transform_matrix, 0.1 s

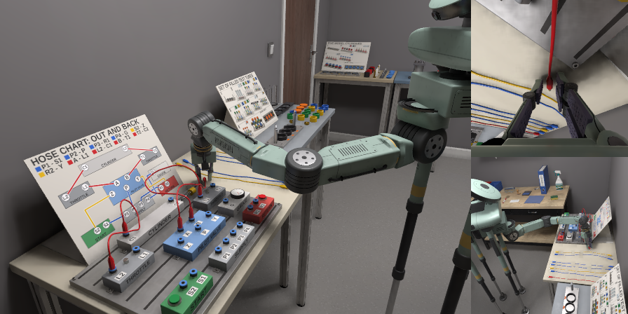R 861 -208 25, 5 -36 -93, 99 14 0, 24. Base. Camera 743 890 579, 0 -92 -40, -100 1 -3
matrix: -0.130 0.990 0.052 0.861 0.924 0.140 -0.357 -0.208 -0.361 0.002 -0.933 0.025; gripper: 0.024
base: 0.000 0.000 0.000

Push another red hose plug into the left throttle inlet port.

matrix: -0.130 0.990 0.052 0.861 0.924 0.140 -0.357 -0.208 -0.361 0.002 -0.933 0.023; gripper: 0.000
